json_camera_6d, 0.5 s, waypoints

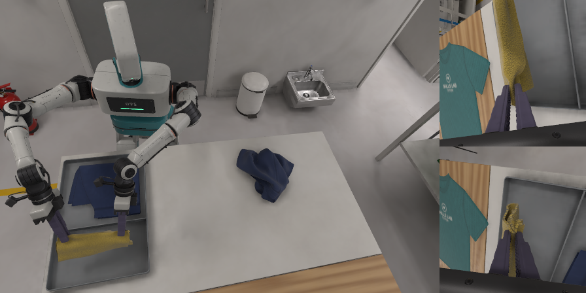R -550 321 951, 17 89 43, -21 -39 90, 10. L -361 311 984, -18 92 36, -21 -39 90, 9. Base. Camera 1194, 11 -55 -83
{"right": {"position": [-0.550, 0.321, 0.951], "rotation": [-0.962, 0.246, -0.120, -0.211, -0.392, 0.895], "gripper": 0.010}, "left": {"position": [-0.361, 0.311, 0.984], "rotation": [-0.961, -0.087, -0.261, -0.209, -0.389, 0.897], "gripper": 0.009}, "base": [0.000, 0.000, 0.000]}

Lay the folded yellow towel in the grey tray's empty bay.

{"right": {"position": [-0.544, 0.396, 0.941], "rotation": [-0.958, 0.254, -0.133, -0.210, -0.309, 0.928], "gripper": 0.006}, "left": {"position": [-0.358, 0.378, 0.978], "rotation": [-0.965, -0.091, -0.245, -0.207, -0.306, 0.929], "gripper": 0.004}, "base": [0.000, 0.000, 0.000]}
